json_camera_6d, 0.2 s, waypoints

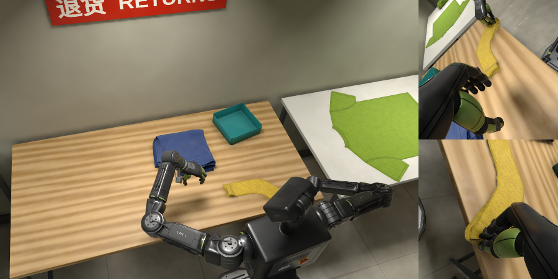R 411 326 1920, 10 71 69, -83 -32 45, 0, tips 16 38 126, 22 53 126, 4 52 126, -13 47 122, -28 49 109. L -75 203 1767, -7 64 77, -97 12 -19, 59, tips 15 -10 125, 21 -84 125, 4 -84 125, -13 -85 121, -28 -87 110. Base. Camera 1673, 8 -64 -77
{"right": {"position": [0.411, 0.326, 1.920], "rotation": [-0.543, 0.622, -0.563, -0.833, -0.320, 0.450], "gripper": 0.000, "thumb": [0.016, 0.038, 0.126], "index": [0.022, 0.053, 0.126], "middle": [0.004, 0.052, 0.126], "ring": [-0.013, 0.047, 0.122], "little": [-0.028, 0.049, 0.109]}, "left": {"position": [-0.075, 0.203, 1.767], "rotation": [0.213, 0.763, -0.611, -0.974, 0.119, -0.192], "gripper": 0.059, "thumb": [0.015, -0.010, 0.125], "index": [0.021, -0.084, 0.125], "middle": [0.004, -0.084, 0.125], "ring": [-0.013, -0.085, 0.121], "little": [-0.028, -0.087, 0.110]}, "base": [0.000, 0.000, 0.000]}

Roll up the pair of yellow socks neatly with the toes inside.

{"right": {"position": [0.409, 0.321, 1.917], "rotation": [-0.543, 0.621, -0.565, -0.821, -0.251, 0.513], "gripper": 0.000, "thumb": [0.016, 0.055, 0.120], "index": [0.020, 0.043, 0.123], "middle": [0.004, 0.048, 0.123], "ring": [-0.013, 0.047, 0.122], "little": [-0.028, 0.049, 0.109]}, "left": {"position": [-0.075, 0.203, 1.767], "rotation": [0.213, 0.763, -0.611, -0.974, 0.119, -0.192], "gripper": 0.059, "thumb": [0.015, -0.009, 0.125], "index": [0.021, -0.083, 0.125], "middle": [0.004, -0.084, 0.125], "ring": [-0.013, -0.085, 0.121], "little": [-0.028, -0.086, 0.110]}, "base": [0.000, 0.000, 0.000]}
